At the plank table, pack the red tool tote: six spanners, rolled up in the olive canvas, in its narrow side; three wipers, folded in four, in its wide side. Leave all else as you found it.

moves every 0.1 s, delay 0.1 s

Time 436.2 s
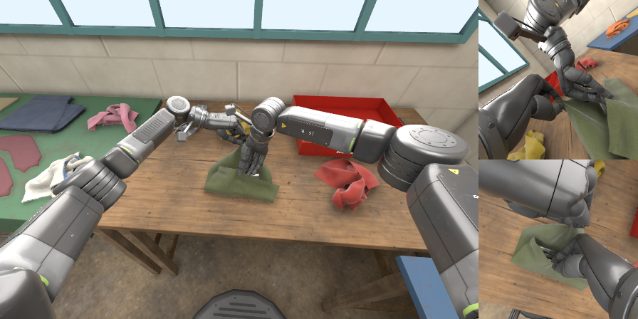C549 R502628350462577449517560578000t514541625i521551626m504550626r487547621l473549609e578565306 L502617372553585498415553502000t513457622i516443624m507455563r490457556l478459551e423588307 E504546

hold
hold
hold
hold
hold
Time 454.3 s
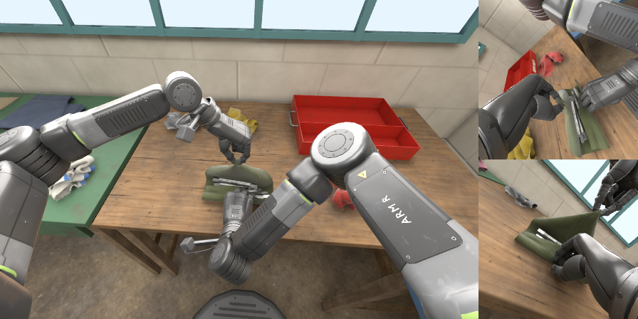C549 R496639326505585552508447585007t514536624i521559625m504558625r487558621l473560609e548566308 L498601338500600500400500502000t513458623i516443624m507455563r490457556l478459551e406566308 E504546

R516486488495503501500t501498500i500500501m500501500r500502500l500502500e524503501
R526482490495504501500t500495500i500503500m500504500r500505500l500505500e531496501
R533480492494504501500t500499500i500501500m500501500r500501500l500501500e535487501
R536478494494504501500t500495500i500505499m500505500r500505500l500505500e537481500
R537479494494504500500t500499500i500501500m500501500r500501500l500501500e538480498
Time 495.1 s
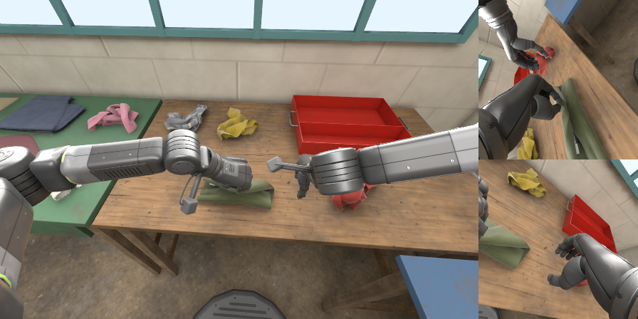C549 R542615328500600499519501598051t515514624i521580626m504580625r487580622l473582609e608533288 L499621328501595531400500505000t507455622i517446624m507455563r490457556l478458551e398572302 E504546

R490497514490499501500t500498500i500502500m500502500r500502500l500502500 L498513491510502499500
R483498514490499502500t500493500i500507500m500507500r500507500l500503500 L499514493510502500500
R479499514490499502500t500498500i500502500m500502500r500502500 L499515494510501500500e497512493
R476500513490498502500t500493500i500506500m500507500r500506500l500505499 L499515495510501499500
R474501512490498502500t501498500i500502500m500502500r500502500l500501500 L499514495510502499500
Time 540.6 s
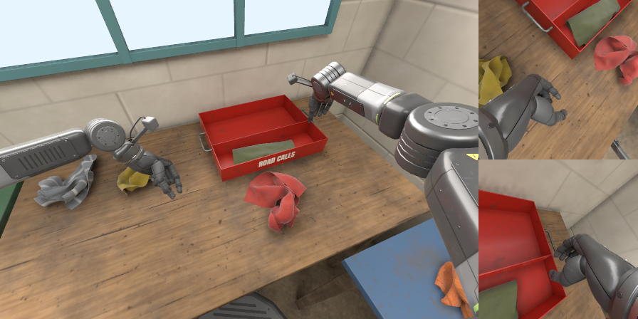C549 R570615405500600501543499590030t515524624i521569625m504570625r487570622l473572609e579555305 L455620326546564439484438423014t515474625i515432626m506456574r490460566l479461559e374562278 E504546

hold
hold
hold
hold
hold
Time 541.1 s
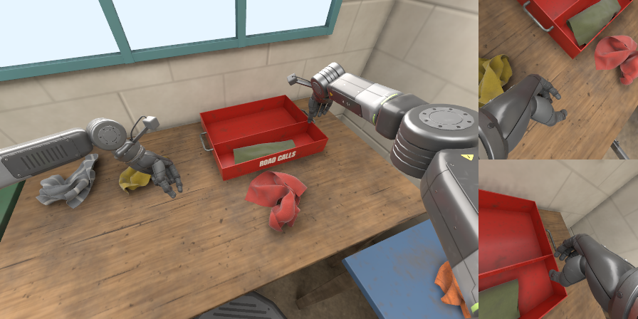C549 R570616406500600500543500590030t515524624i521569625m504570625r487570622l473572609e578555306 L455621327546564439484438423014t515474625i515432626m506456574r490460566l479461559e375563279 E504546

hold
hold
R500499498500499502500 L502498501501502500500t500501500
R500499498500498504500 L505497503502504501500t500502500i500499500
R500499497500497508500 L508495506504507502500
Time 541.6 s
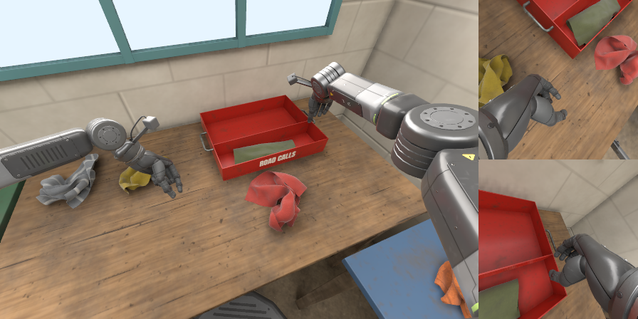C549 R570615406499600501542500591030t515524624i521569625m504570625r487570622l473572609e579555306 L455620327546565439484439423014t515474625i515432626m506456574r490460566l479461559e376563280 E504546

R500499495500496511500 L510493508506509502500t500502500i500498500
R499498494501494514500 L512491511508512503500t500502500i499497500
R498498494501493515500 L514490512509514503500i499498500
R498498494501493516500 L515490513510515503500t500503500i499497500
R498499494500493517500 L514491513510515503500t500502500i500499500
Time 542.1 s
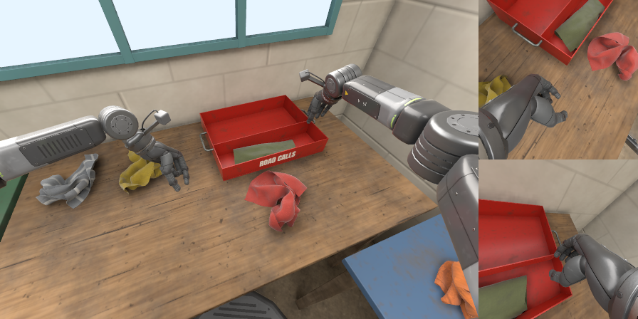C549 R568615404479598501533507594030t515524624i521569625m504570625r487570622l473572609e587557303 L460618332532573439472446420019t515477625i515429626m506456574r490460566l479461559e380562287 E504546

R498498494501493517500 L513490512509515503500t500504500i500496500
R497499494501493516500 L513490512509514503500t500501500i500499500
R498499495501494514500 L514491512510515503500t500504500i500496500
R498499496500495511500 L514491512510515503500t500501500i500499500
R498499497500496508500 L514491512509514503500t500505500i500495500
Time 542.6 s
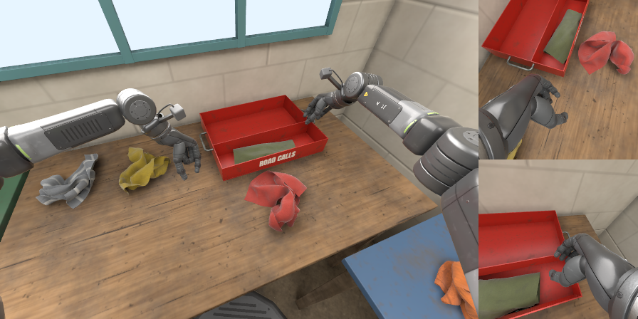C549 R565615402453588498519513597030t515524624i521569625m504570625r487570622l473572609e591563301 L466614339512584447453458423024t515480624i515426626m506456574r490460566l479461559e388561295 E504546

R498498497500498505500 L513492512509514502500t501501500i500499500
L512493513509513501500t501506500i500495500e514496512
L511495514508512499500t500501500i500499500e512497510
L510497514507511497500t500506500i500494500
L510499515507511496500t500501500i500499500
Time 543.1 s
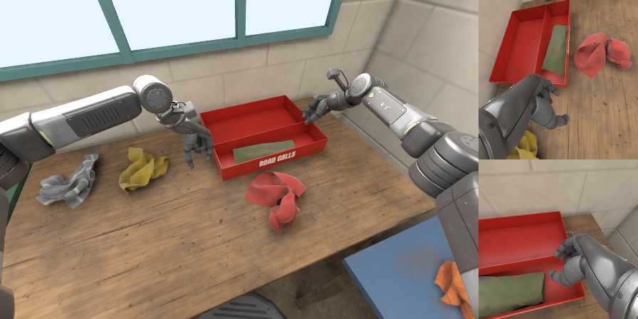C549 R564614401446584496514514598030t515524624i521569625m504570625r487570622l473572609e591565300 L472611347498592460435468431032t515485625i515421626m506456574r490460566l479461559e395560301 E504546

L510499515507510496500t500507500i500494500
L510499515506510496500t500502500i500498500
L509499515506510495500t500507500i500493500
L509499515506511495500t500503500i500497500
L509499515507511495500t500507500i500493500
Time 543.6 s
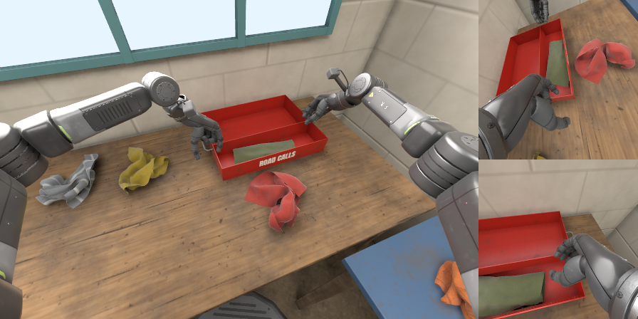C549 R564614401446584496514514598030t515524624i521569625m504570625r487570622l473572609e591565300 L477611356499596471421481442040t515491625i515415626m506456574r490460566l479461559e400562305 E504546

L510499515507510496500t500504500i500496500
L509499515507510496500t500506500i500494500
L509499515506510495500t500505500
L508499514505509496500t500505500i500496500
L507499511505508497500t500504500i500497500
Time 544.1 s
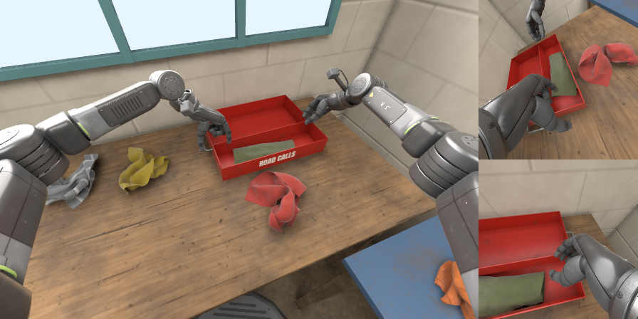C549 R564614401446584496514514598030t515524624i521569625m504570625r487570622l473572609e591565300 L482611365502598482410494457053t515500625i515407626m506456574r490460566l479461559e406565308 E504546

L505498508504506497500
L503499505503503498500
hold
hold
L500499499500500500500
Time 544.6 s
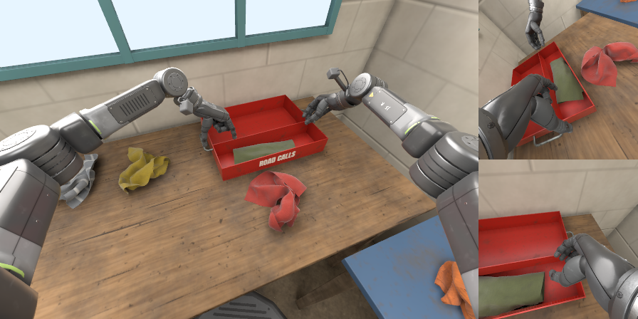C549 R564614401446584496514514598030t515524624i521569625m504570625r487570622l473572609e591565300 L485611369505599487406500465059t515504625i515403626m506456574r490460566l479461559e410567310 E504546

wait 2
L504499499t500499500
L510500500499500500500t500491501i500507501m500500498r500499498l500500499
L519502501t500499500i500501500m500501500r499500500l500501500e517498508
L527504502498500499500t500493501i500506501m500500499r500500499l500500499e523499509
L534504503498500499500t500502499i500497499m500500501r500500501l500500501
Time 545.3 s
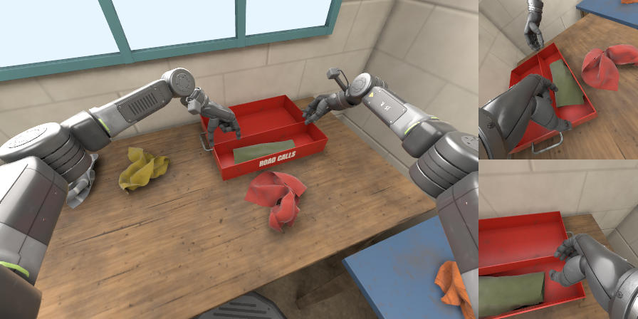C549 R564614401446584496514514598030t515524624i521569625m504570625r487570622l473572609e591565300 L491612370505599486406499465053t515499625i515407626m506457574r490460565l479461559e414567311 E504546

L539505503498500499500t500501500i500499500
L540506503498500499500t500492500i500507500m500500499r500500499l500500499
L538507503498500499500t500498499i500501499m500500501r500500501l501500500
L534508502498500499500m500500501
L529510500498500499500t500502499i500497499m500500501r500500501l500500501
